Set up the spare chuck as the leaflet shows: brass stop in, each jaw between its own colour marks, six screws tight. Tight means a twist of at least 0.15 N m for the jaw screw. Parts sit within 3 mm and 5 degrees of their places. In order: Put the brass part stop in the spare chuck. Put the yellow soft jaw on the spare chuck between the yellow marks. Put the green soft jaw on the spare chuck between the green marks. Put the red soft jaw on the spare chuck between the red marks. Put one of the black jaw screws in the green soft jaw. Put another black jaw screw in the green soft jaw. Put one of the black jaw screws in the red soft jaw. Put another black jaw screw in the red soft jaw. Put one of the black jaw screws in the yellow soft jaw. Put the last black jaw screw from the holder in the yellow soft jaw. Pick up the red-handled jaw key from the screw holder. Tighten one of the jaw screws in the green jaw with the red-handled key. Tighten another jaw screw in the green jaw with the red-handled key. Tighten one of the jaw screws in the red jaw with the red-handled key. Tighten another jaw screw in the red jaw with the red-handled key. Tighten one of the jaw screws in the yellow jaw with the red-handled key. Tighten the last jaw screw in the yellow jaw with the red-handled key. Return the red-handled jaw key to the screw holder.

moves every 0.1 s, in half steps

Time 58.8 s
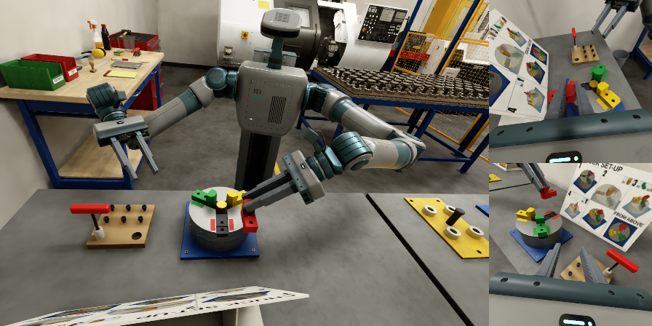C534 R443604379559554440428500430046e397629478 L508598357419557489486500599021e633579411

L397486558
L423510544500504504500
L454534530
L483544515
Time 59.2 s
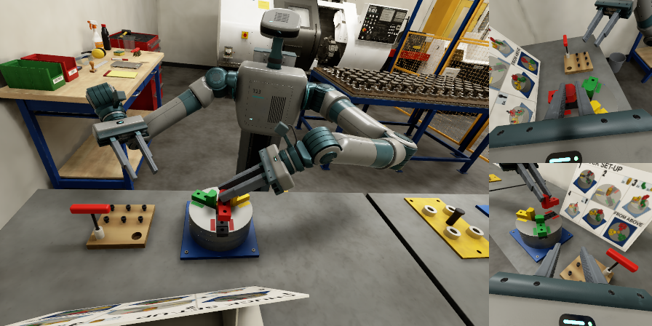C534 R443604379559554440428500430046e397629478 L495601363418556490489500599021e625579409

L496540506
L502524504
hold
hold
